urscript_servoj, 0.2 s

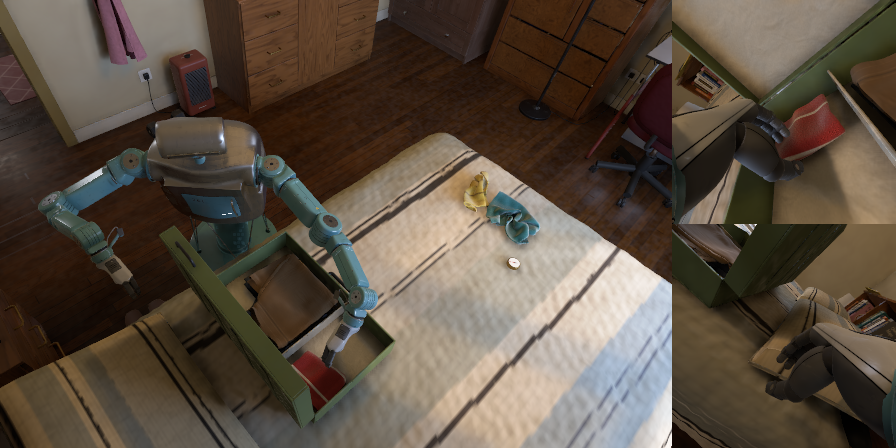R joints 77 58 -44 122 74 -67 10, 571 -185 127, 10 10 -99, 70 70 14, 33, tips 15 22 125, 21 71 126, 4 71 126. L joints 101 46 -60 28 106 -64 -59, 750 480 90, 15 -9 -98, -85 49 -17, 43, tips 15 -18 124, 21 -76 125, 4 -76 125. Torso joints 60. Base. Camera 1248 401 1409, -61 5 -79, -1 100 7
servoj([1.3466, 1.0160, -0.7694, 2.1322, 1.2906, -1.1615, 0.1686]) # right
rq_move(166) # right
set_thumb([0.015, 0.022, 0.125]) # right
set_index([0.021, 0.071, 0.126]) # right
set_middle([0.004, 0.071, 0.126]) # right
servoj([1.7685, 0.8024, -1.0406, 0.4930, 1.8500, -1.1213, -1.0257]) # left
rq_move(140) # left
set_thumb([0.015, -0.018, 0.124]) # left
set_index([0.021, -0.076, 0.125]) # left
set_middle([0.004, -0.076, 0.125]) # left
set_torso([0.060])
set_base([0.000, 0.000, 0.0000])

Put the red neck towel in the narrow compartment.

set_thumb([0.015, 0.023, 0.124]) # right
set_middle([0.004, 0.071, 0.125]) # right
servoj([1.7505, 0.8153, -1.0457, 0.5375, 1.8385, -1.0867, -1.0022]) # left
rq_move(141) # left
set_thumb([0.016, -0.018, 0.124]) # left
set_base([0.000, 0.000, -0.0001])
